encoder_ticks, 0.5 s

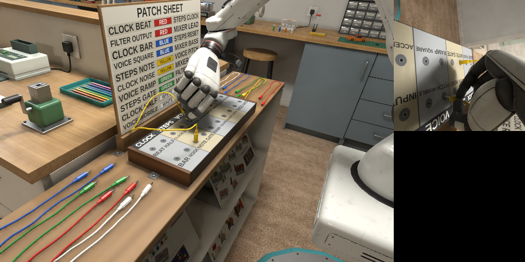R joints 20 32 99 -107 -93 24, 593 -8 63, 43 37 -82, -65 76 0, 0, tips 25 53 155, 27 77 157, 9 64 90, -14 61 80, -31 59 72. Torso joints 459. Base. Camera 234 579 421, 40 -76 -51, -87 -50 6
2279,2407,3179,829,985,2320,0,25,53,155,27,77,157,9,64,90,-14,61,80,-31,59,72,459,0,0,2048

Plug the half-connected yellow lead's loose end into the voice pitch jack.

2333,2398,3237,895,975,2179,0,25,58,152,27,72,154,9,64,90,-14,62,80,-30,59,72,459,0,0,2048
